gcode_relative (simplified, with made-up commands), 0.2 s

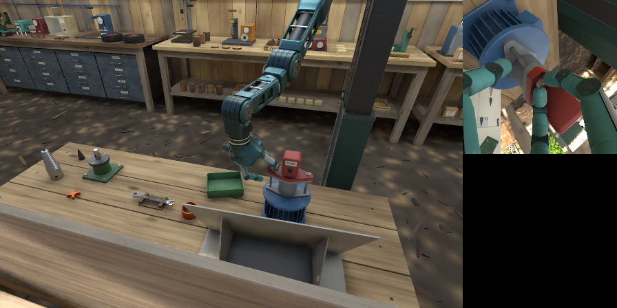R 144 429 203, -54 -45 -71, -55 -46 70, 34, tips 0 -47 153, 12 7 153, -13 7 153. Base. Camera 50 1076 692, 27 -78 -56, -95 -32 -1

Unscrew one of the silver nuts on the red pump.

G91 G1 X-0.2 Y0.9 Z7.4 A-0.1 B0.1 C4.2 S21.0
